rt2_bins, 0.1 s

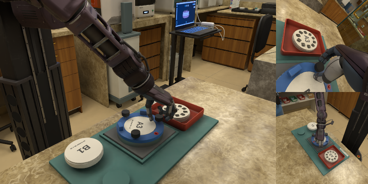R 545 -143 64, -1 -1 -100, 86 50 -1, 33, tips 12 17 104, 19 62 105, 5 62 105, -8 34 55, -18 33 50. Base. Camera 699 -678 427, -34 82 -45, 92 39 0

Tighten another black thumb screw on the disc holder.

0 128 128 128 128 128 128 150 128 128 128 128 128 128 128 128 128 128 128 128 128 128 128 128 128 128
